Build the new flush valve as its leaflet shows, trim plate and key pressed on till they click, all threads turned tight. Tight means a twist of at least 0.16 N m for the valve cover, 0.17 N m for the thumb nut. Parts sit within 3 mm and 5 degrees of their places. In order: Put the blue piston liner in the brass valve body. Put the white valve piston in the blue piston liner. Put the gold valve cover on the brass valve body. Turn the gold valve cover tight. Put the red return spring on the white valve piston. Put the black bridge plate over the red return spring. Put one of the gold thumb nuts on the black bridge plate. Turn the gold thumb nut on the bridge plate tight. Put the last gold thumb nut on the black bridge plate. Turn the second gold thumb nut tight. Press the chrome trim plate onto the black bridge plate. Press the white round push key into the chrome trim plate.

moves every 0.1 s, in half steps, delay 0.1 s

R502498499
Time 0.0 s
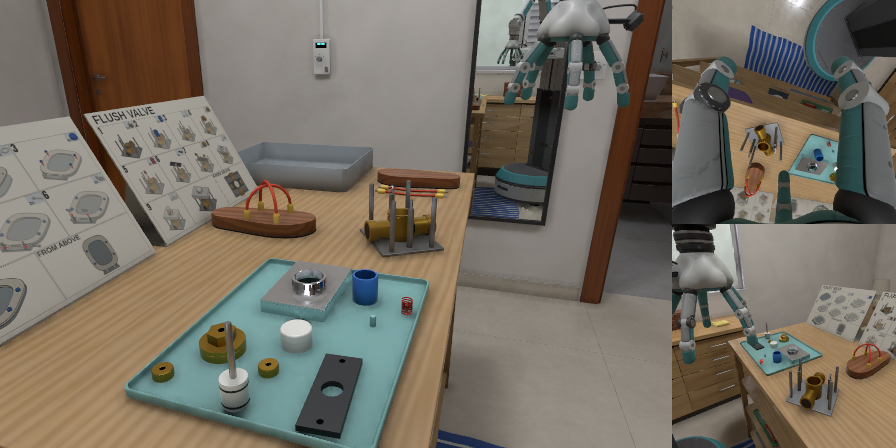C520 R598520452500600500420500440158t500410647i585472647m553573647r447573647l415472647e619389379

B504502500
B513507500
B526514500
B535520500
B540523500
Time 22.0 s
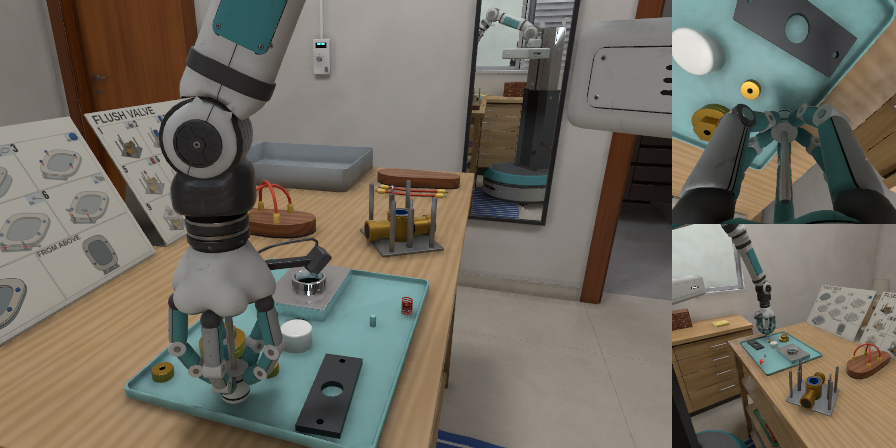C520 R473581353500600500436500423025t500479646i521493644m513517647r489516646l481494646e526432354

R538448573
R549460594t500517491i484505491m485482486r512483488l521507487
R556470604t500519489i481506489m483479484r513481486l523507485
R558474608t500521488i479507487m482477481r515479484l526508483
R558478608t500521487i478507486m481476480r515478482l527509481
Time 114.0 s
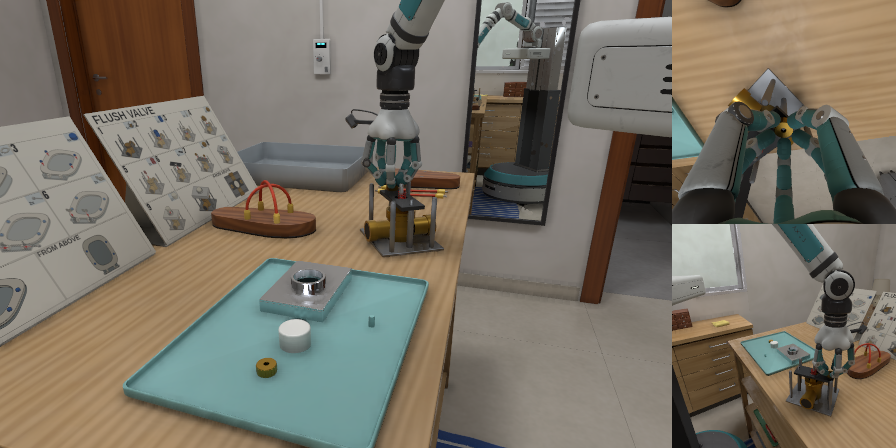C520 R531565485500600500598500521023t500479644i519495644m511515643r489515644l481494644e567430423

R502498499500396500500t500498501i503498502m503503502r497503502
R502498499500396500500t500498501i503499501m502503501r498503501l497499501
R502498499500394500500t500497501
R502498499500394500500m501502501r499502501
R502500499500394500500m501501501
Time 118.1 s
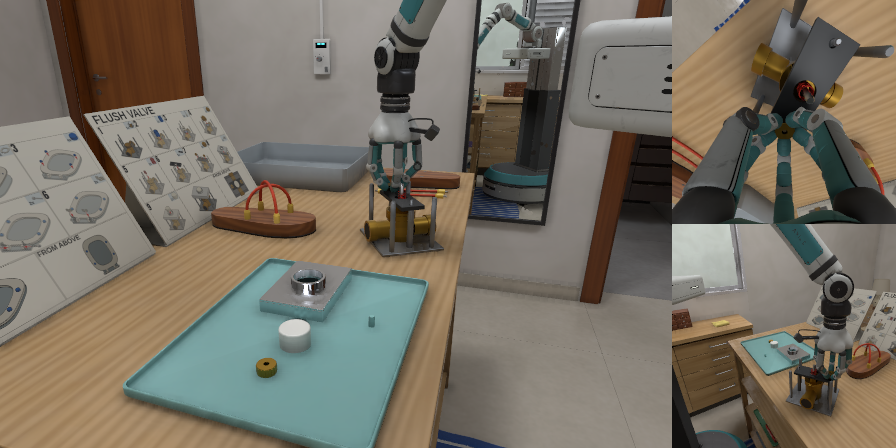C520 R531567485500600500406500533018t500483646i517494647m511514647r490513646l485494647e567431424

R502500499500606500500
R500502500500606500500
R500502500501606502500
R500500500501606502500
R500502500500606500500
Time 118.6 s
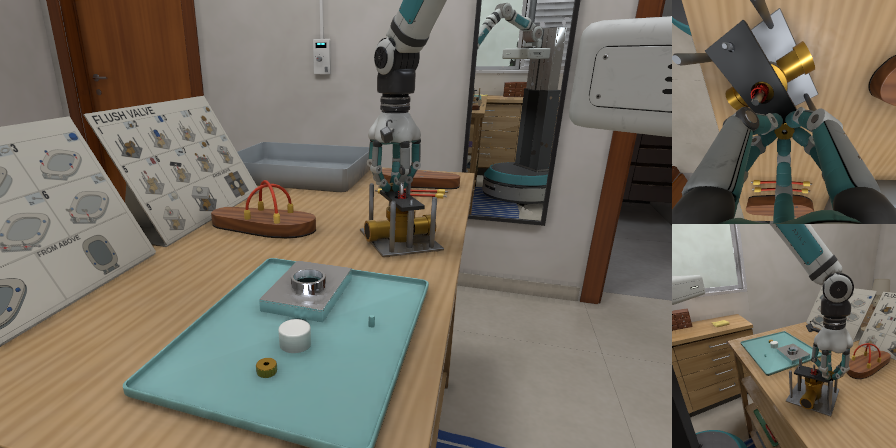C520 R531567485500600500474500597018t500483646i517494647m511514646r490513646l485494647e567431424

R500502500500604500500
R500502500501604502500m487486490l518509488
R500502500501606502500
R501502502500606500500
R501502502500606500500
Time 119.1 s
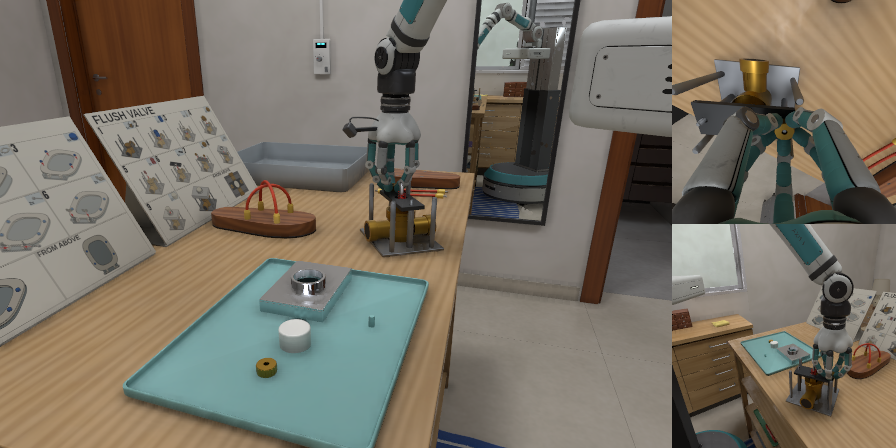C520 R531567485500600500565500576018t500483646i517494647m511515647r490513646l484495647e567431424

R501502502500606500500
R503502501500606500500
R503502501500606500500
R503502501500606500500
R503502501502606499500
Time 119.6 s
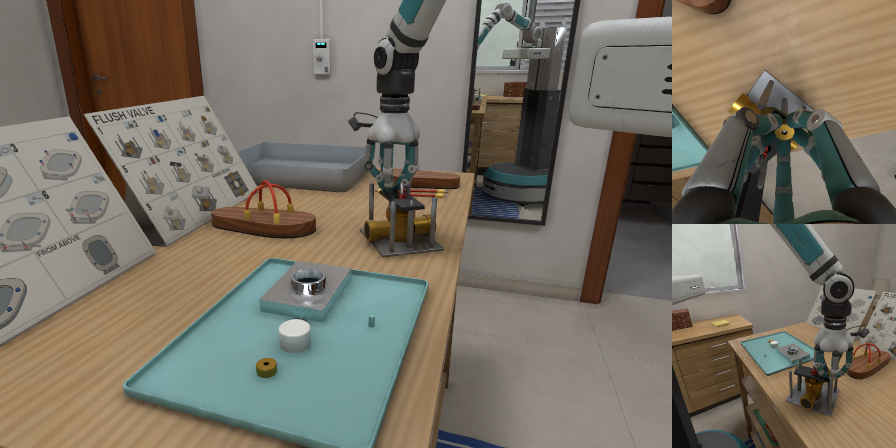C520 R531567485500600499599500490018t500483646i516495647m511515647r490513647l484495647e567431424

R503502501502600499500
R503502501501582502500
R503500501501558502500t500507496i489503494m492491494r507490494l511506493
R503498501500530500500t500501499i498501499m499498499r501498499l502501499
R503494501500500500500t500499500i501500500m500501500r499500500l500499500
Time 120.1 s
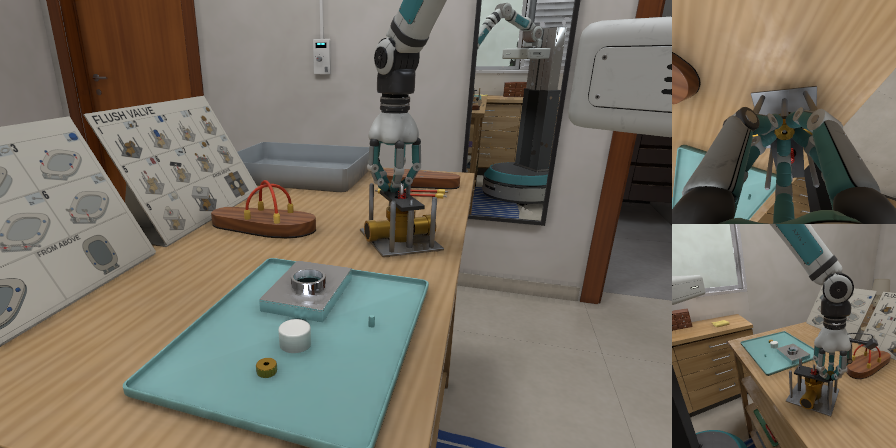C520 R531567485500600500568500426019t500483646i517495647m511515647r490514647l484495647e567431424

R503492501500468500500l500499500
R503492501500440500500t500499500m500500499r500500499l500500499
R502492499500416500500i501499499m501500499r501501499l500500499
R504494498501402502500t500496500i503498500m502502500r500503499l497500499
R504496498501396502500t500498500
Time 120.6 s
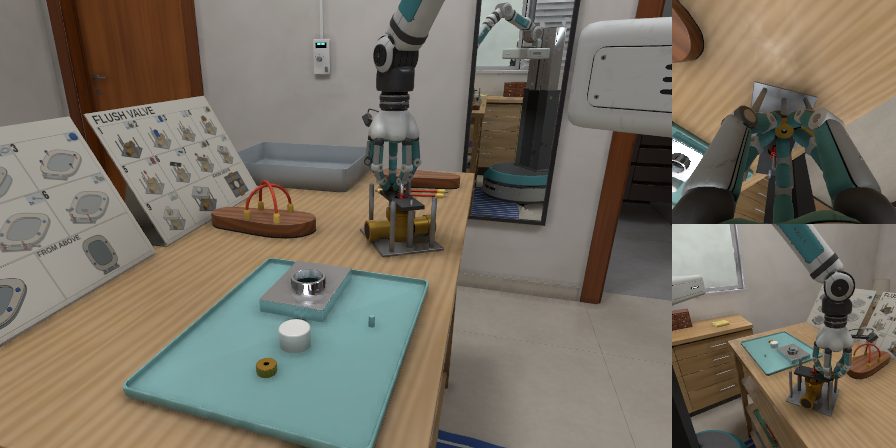C520 R531565485500600500594500465023t500481646i518494647m512516646r487516647l482493647e567430423

R502498499500394500500
R502500499500394500500t500499500r499501500l498500500
R502500499500394500500
R504498498500394500500
R502498499500394500500t500499501
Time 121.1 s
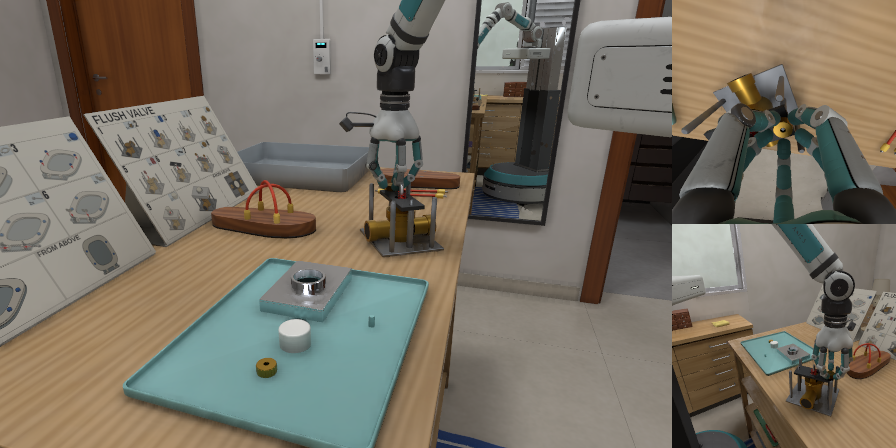C520 R531565485500600500582500558028t500479646i521493647m513518647r487518647l479493647e567430423

R502498499500394500500
R502498499500394500500
R502498499500396500500
R502498499500396500500
R504498498500394500500
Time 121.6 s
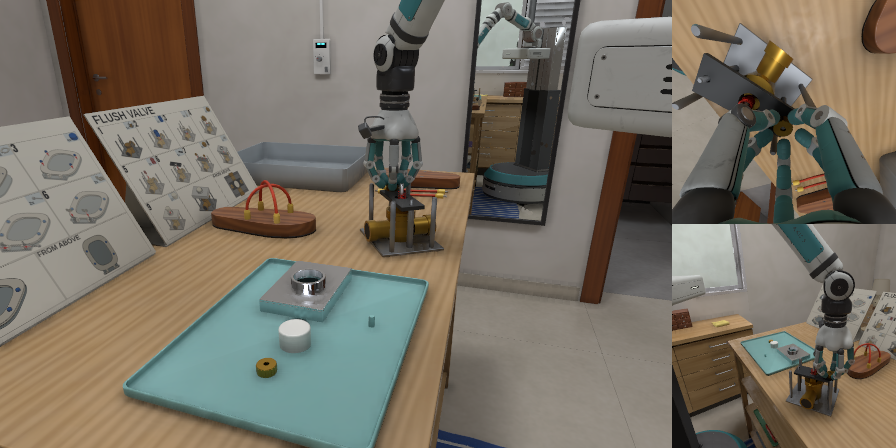C520 R531565485500600500499500600029t500478647i521493647m513518647r487518647l479493647e567430423

R504498498500394500500
R502498499500394500500
R502500499500394500500
R502500499500394500500
R502498499500394500500
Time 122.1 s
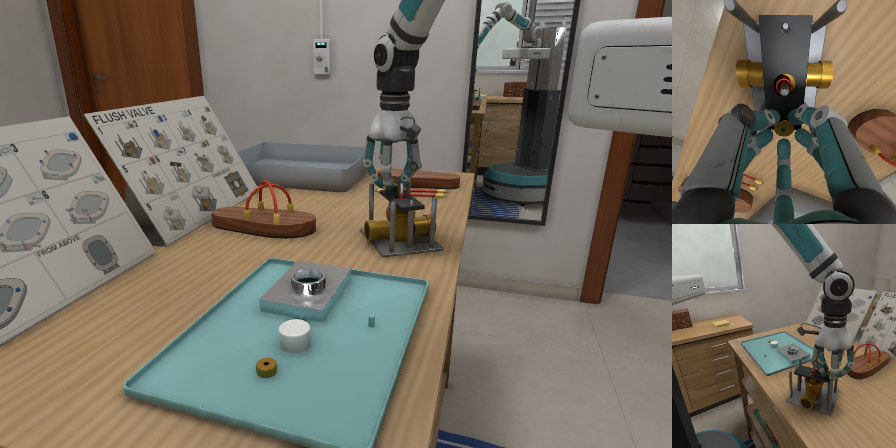C520 R531565485500600500417500555029t500478647i521493647m513518647r487518647l479493647e567430423

R502498499500396500500
R502498499500396500500
R502498499500394500500
R502498499500394500500
R502498499500394500500
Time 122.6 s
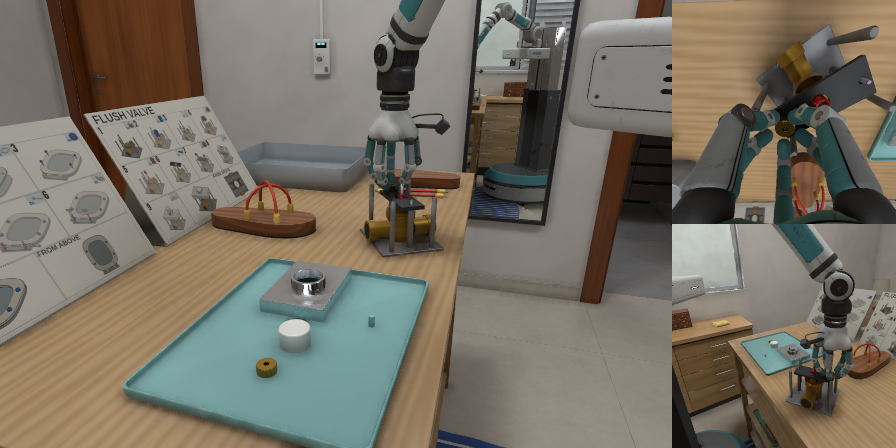C520 R531565485500600500407500463029t500478647i521493647m513518647r487518647l479493647e567430423

R501500497500394500500
R503500497500398500500t500503500i497501500m498498500r501498500l503501500
R504502498500414500500t500506500i494502500m497495500r503496500l505501500
R503502501500436500500
R502502499500466500500t500506500i494502500m497495500r503496500l506502500
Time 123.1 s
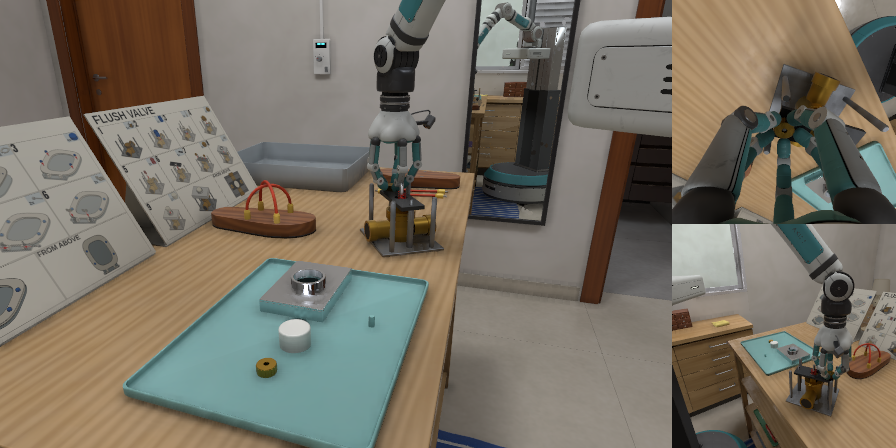C520 R531566485500600500469500405023t500481647i518494647m512516647r488516647l481494647e567430423

Rt500500499i498501499m500499499r500500499l506502499
Rt500503499i496501498m498496498r502498499l502501499
Rt500508496i489503494m494490494r506492495l508503495
R502500499t500513494i483506490m490485491r510486492l514505491
Rt500515492i479507488m488482488r512484489l518506489
hold
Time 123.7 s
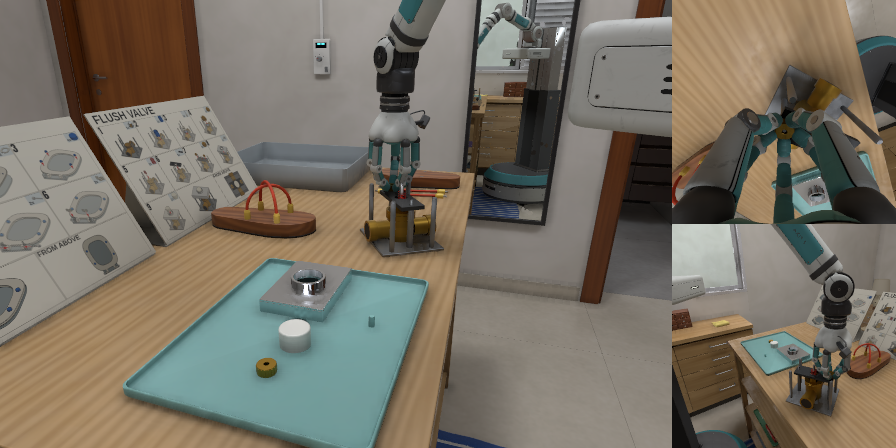C520 R531566485500600500478500402019t500483647i516495647m510515647r490515647l484495646e567430424

hold
R502502499501524502500t500514492i481506488
R502504499501552502500
R502504499500578500500
R502504499500596500500
R501504497500606500500
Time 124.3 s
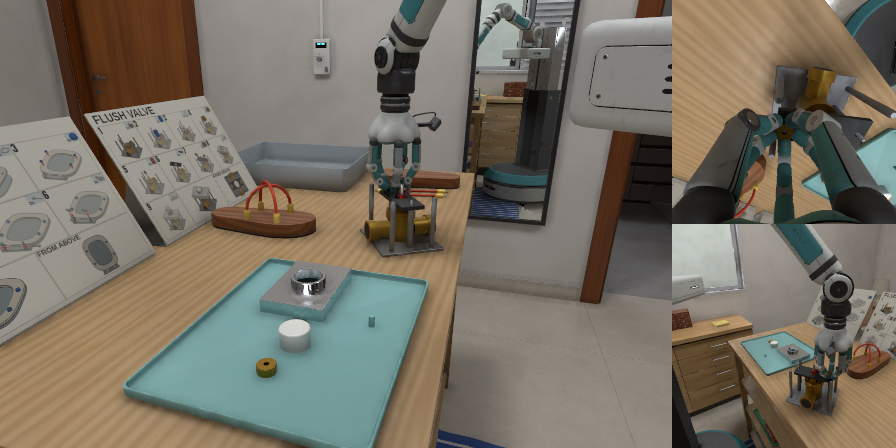C520 R531566485500600500440500420019t500484647i516495647m510515647r490515646l485495646e567431424

R501504497500608500500
R500504500500608500500
R500504500500606500500i481508488r509484489
R500502500501606502500
R500504500501608502500
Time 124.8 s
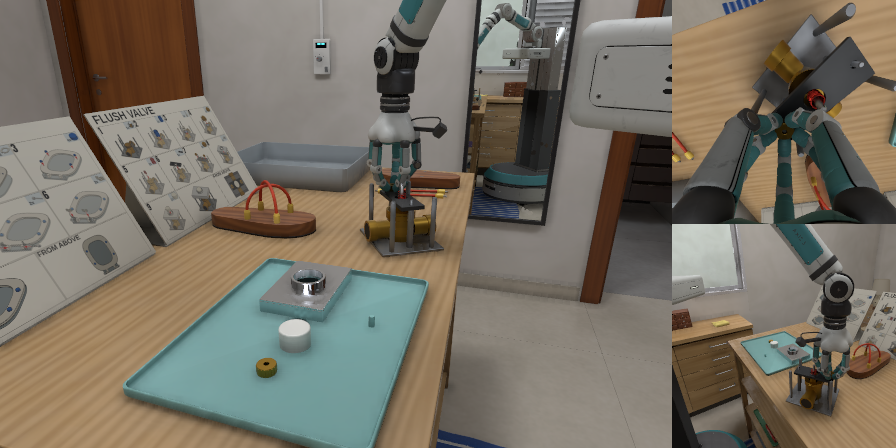C520 R531567485500600500400500504019t500483647i516494647m510515647r490514646l485495646e566431424

R500504500500608500500
R500502500500606500500
R500504500501606502500m490483489r509485490
R500504500501608502500
R501502502500608500500
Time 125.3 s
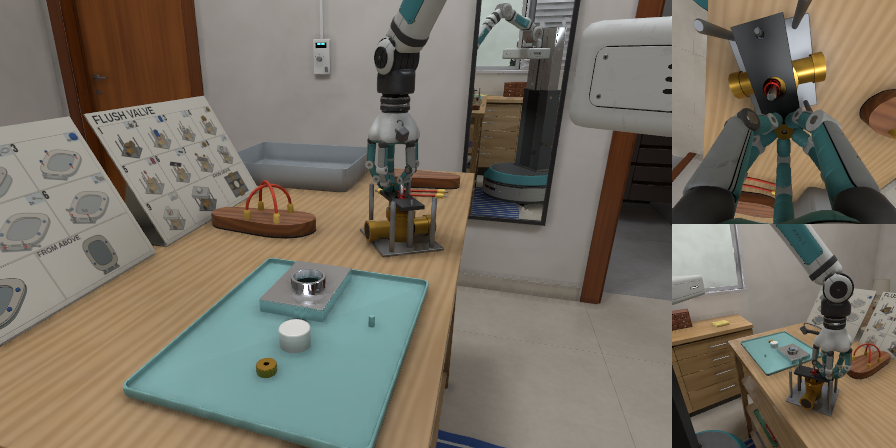C520 R531567485500600500447500585019t500483647i516495647m510515647r489514646l485494646e567431424

R501504502500606500500
R501504502500606500500
R503502501500608500500
R503504501500608500500
R503504501502608499500
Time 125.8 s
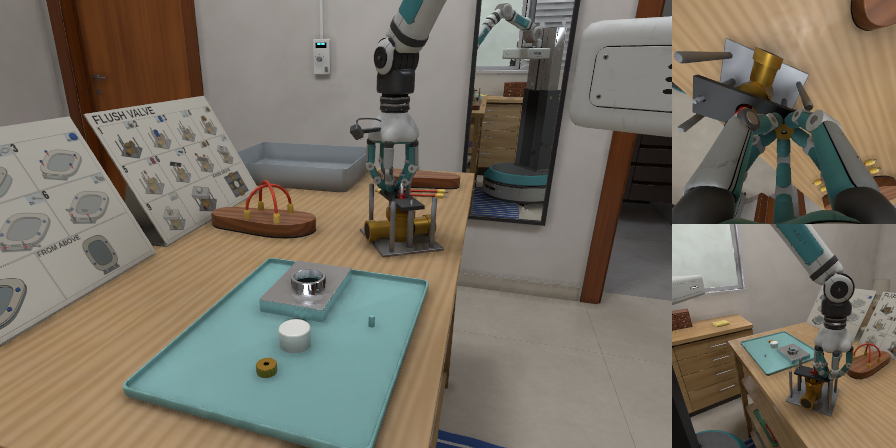C520 R531567485500600499540501592019t500483647i515495647m510514647r489514646l484494646e567431424

R502502499502606499500
R503504501500606500500t500515492m492483490r510485491l518507489
R503504501500608500500
R503504501500608500500
R503504501502606499500
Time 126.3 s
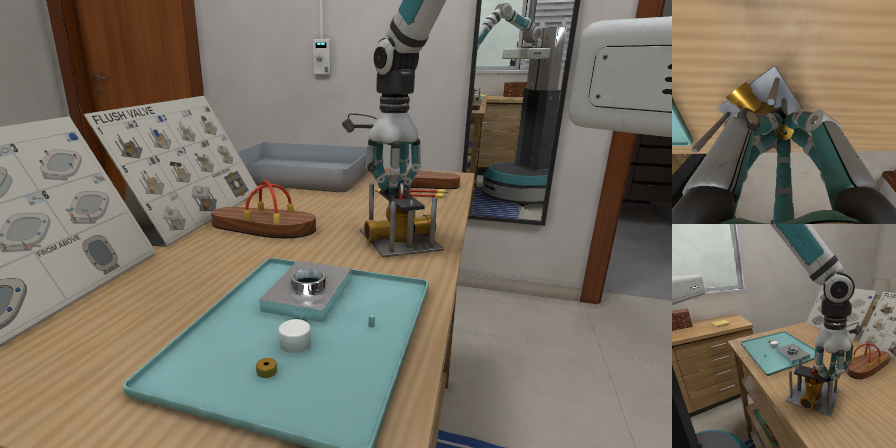C520 R531567485500600499598500519019t500483647i515495647m510515647r489515647l484495647e566431424

R504504498500606500500
R504504498500606500500
R504504498500594500500
R504504498500574500500t500513493i485506491m492485491r508486491l516504491
R504500498500544500500t500505498i493503497m497493497r503494497l507502497
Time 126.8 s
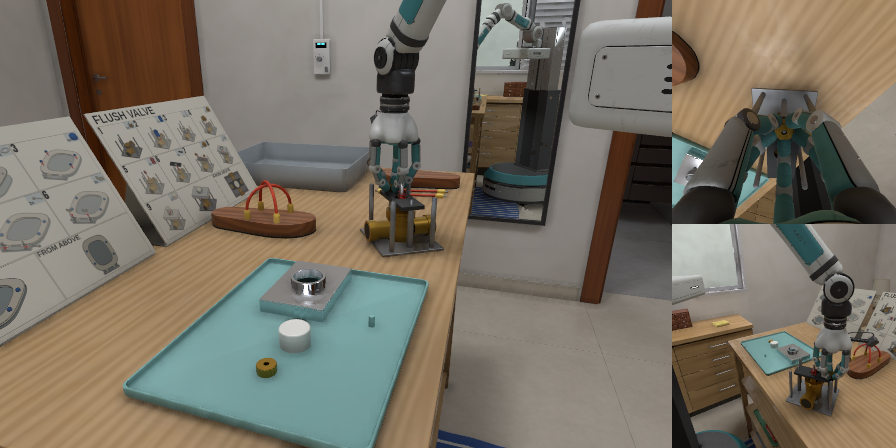C520 R531567485500600500576500435019t500483647i515495647m510515647r490515647l484495646e567431424

R502498499t500499500i499500500m500500501r500500501l499500500
R502496499500484500500i501500500m500501500r500501500
R502494499500456500500m500500499
R502494499500428500500t500500499i500500499m501500499r500501499l500500499
R502494499501408502500t500498499i501499499m502501499r499502499l498500499
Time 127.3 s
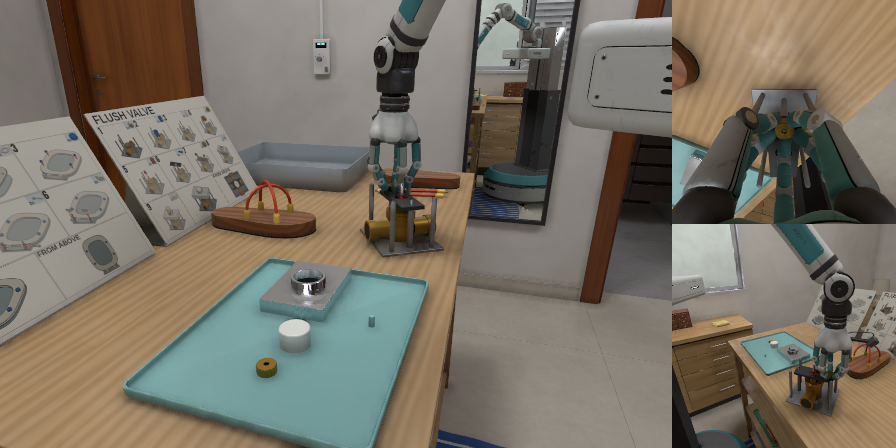C520 R531566485500600500586500449023t500482647i518495648m511517648r488516647l482494647e567430424

R504496498501398502500t500495499i505498499m503502499r497504499l496499499
R504498498500394500500t500496500i505498499l496499499
R502498499500394500500i503499500m502501500r498502500l497499500
R502498499500394500500r500499500
R502498499500394500500l500500501
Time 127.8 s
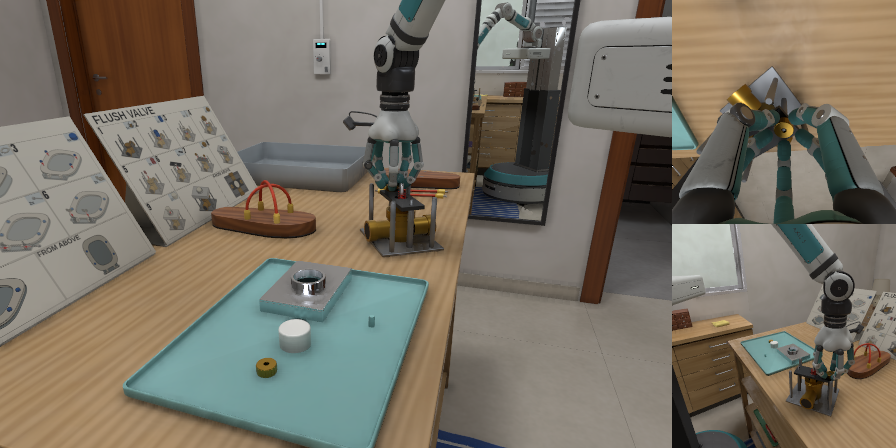C520 R531566485500600500595500532031t500477647i522493646m513519647r486520646l478493646e567430423

R502498499500394500500
R502498499501394502500
R502498499501394502500
R504498498500396500500
R504500498500396500500
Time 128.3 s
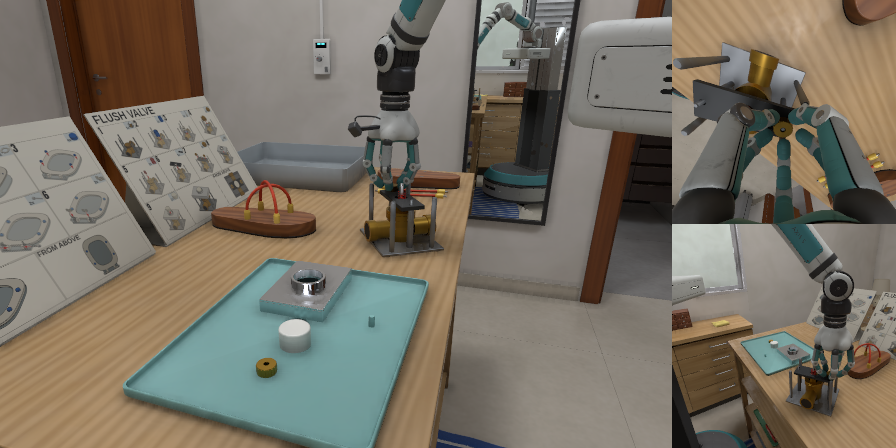C520 R531566485500600500527500596030t500477647i522493647m514519647r487518646l478493647e567430423

R502500499500394500500
R502498499500394500500
R502498499500394500500
R502498499500394500500
R502498499500394500500
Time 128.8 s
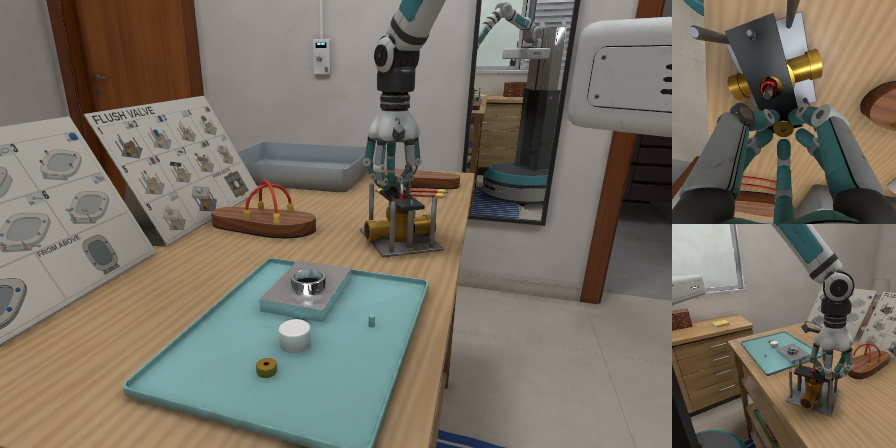C520 R531566485500600500436500577030t500477647i522493647m514519647r487518646l478493647e567430423

R502498499500394500500
R502498499500396500500
R502498499500396500500
R502498499500394500500
R502498499501394502500
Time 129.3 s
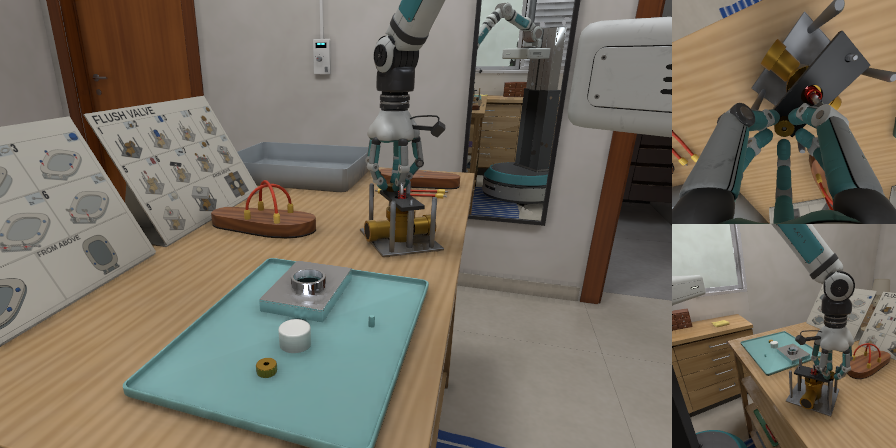C520 R531566485500600500400500491030t500477647i522493647m514519647r487518646l478493647e567430423

R502498499501394502500
R504498498500394500500
R504500498500394500500r500501501l501500500
R502502499500406500500t500504500i496501500m497497500r502498501l504501500
R502504499500424500500t500505500i495502500m497496500r503497500l505502500
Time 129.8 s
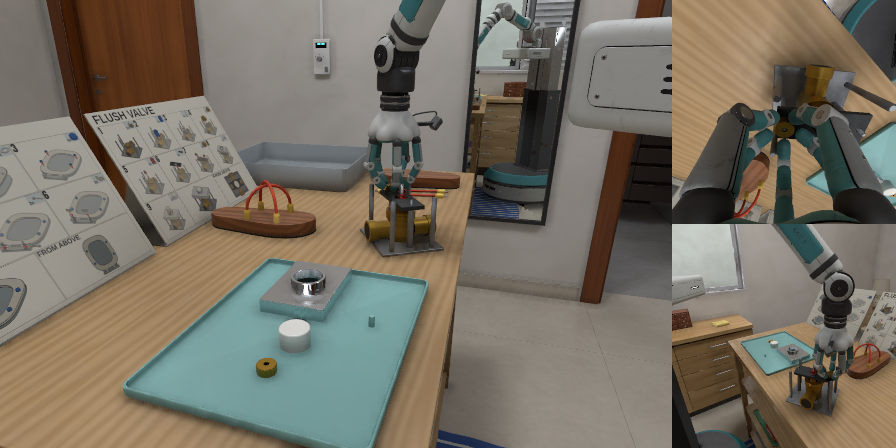C520 R531566485500600499451499413030t500477647i522493647m514519647r486519647l479493647e567430424

R502502499500452500500t500505500i495502500m497496500r503495500l505502500
R502500499501478502500t500505500i495502500m497495500r503495500l506502500
Ri499500500m499499500r500499500l506502500
Rt500503498i494502497m497495497r503496497l505502497
Rt500508495i487504493m493489493r508490493l512504493
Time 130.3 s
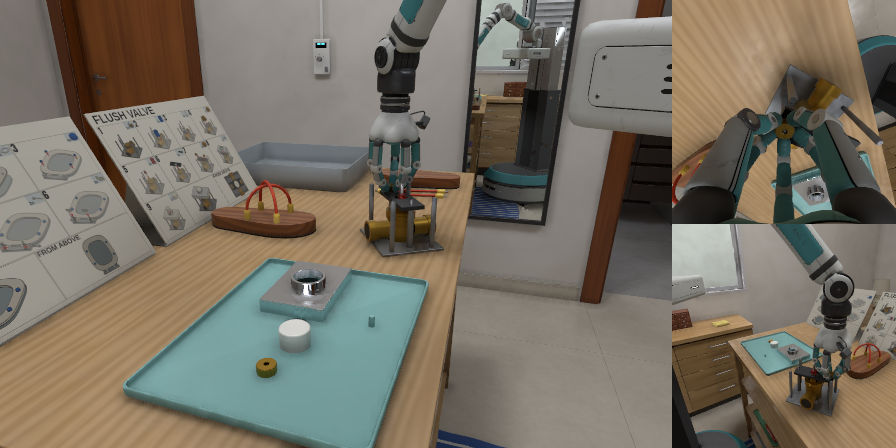C520 R531566485500600500479500402021t500483648i518494648m511516648r488516648l484495648e567431424

Rt500509494i485505491m491487491r509488492l513504491
Ri486504492m492488492r509489493
hold
Rt500508496r509490493
R502500499500516500500t500510495i484506491m491486491r511488491l516505491
R502502499500540500500t500511494i484506490m490486490l516505490
R502504499500566500500i484507490r511487491l517504490
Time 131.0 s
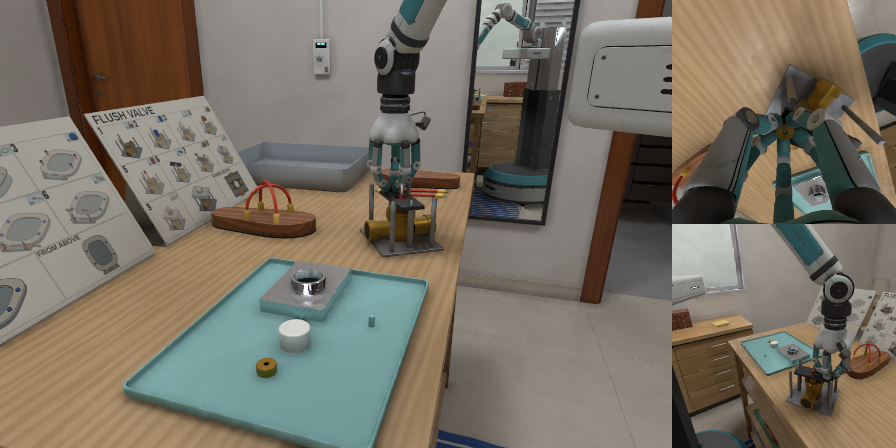C520 R531567485500600500474500403019t500483646i516494647m511514646r489514646l484495647e567431424

R502504499500590500500t500512493i481508488m488484488r511485489l519504488
R502502499500602500500t500515492i478509486m486482486r513482487l522505486
R502504499500606500500t500515491i477510485m485481485r514481486l523505485
R501504497500606500500r514482486
R501502497500606500500i478511485
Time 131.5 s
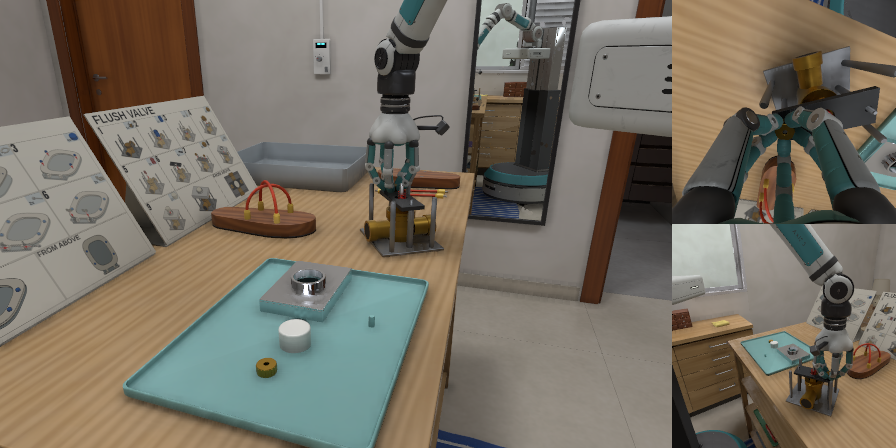C520 R531567485500600500413500450018t500484646i516493646m511514646r490514646l485496646e567431424

R502502499500606500500
R502504499500606500500
R502504499500606500500
R500502500500606500500
R500504500500606500500
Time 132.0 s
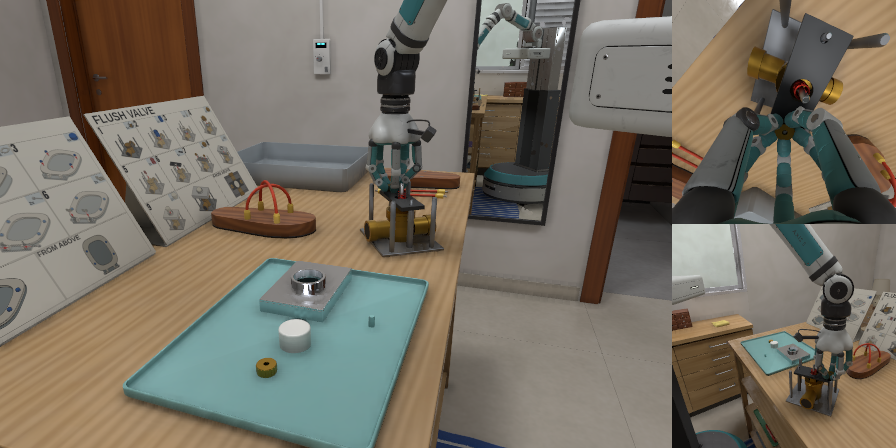C520 R531567485500600500414500551018t500484646i516493646m511514646r490514646l485496646e566431424

R500504500501606502500i479512485l523504485
R500504500501606502500
R500504500500606500500
R500504500500606500500
R500504500500608500500i479513485m484482485l523503485
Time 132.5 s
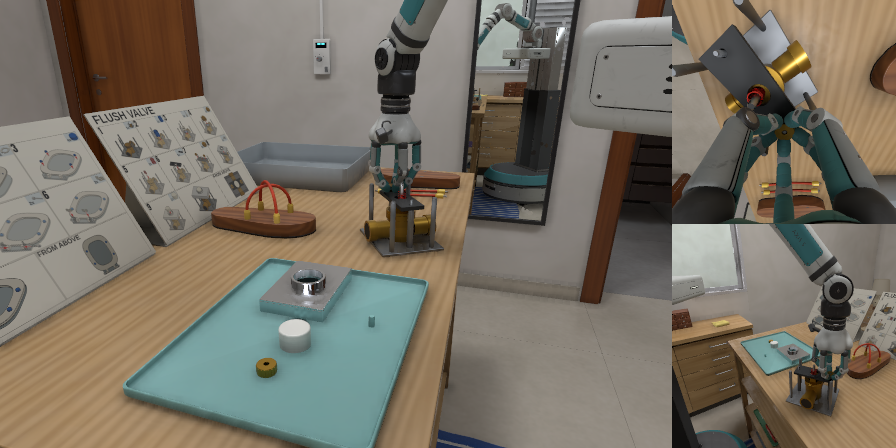C520 R531567485500600500483500599018t500484646i516493646m511514646r490514646l485496646e566431424

R501504502500608500500
R501504502500606500500i480515485l524501485
R501504502502606499500
R501504502502600499500t500515491i481518485m481485485r511480486l525498485
R501504502501588502500i482519485m480486486r508479487l526494485
